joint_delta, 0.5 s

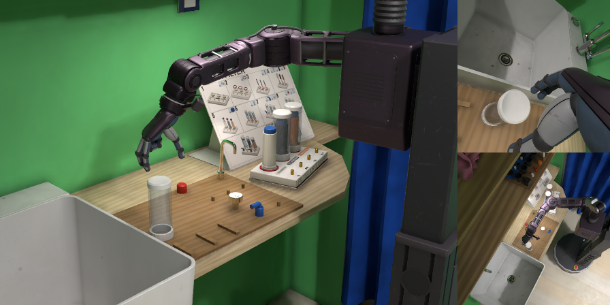R joints 90 -12 -98 68 81 -58 26, 465 241 198, -10 -16 -98, 52 83 -18, 71, tips 12 -3 104, 20 81 105, 6 81 105, -8 34 55, -18 33 50. Torso joints 719. Base. Camera -451 1211 733, 56 -75 -36, -80 -60 0

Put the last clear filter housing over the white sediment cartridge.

R437466559442437470452501t500500500i500501500m500501500r500500499l500500500 T501 B500500500
